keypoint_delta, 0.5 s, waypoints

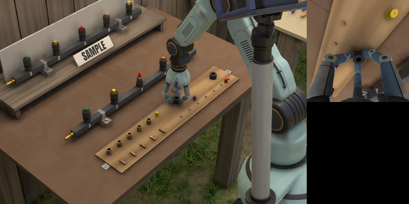R 112 1281 1508, 0 100 0, -76 0 65, 23, tips 0 -18 145, 18 10 145, -17 10 146. Base. Camera 2109, 1 65 76, 100 -2 0

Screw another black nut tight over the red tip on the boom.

R493472503490499513508499488t500519490i476486485m525486484 B500500500
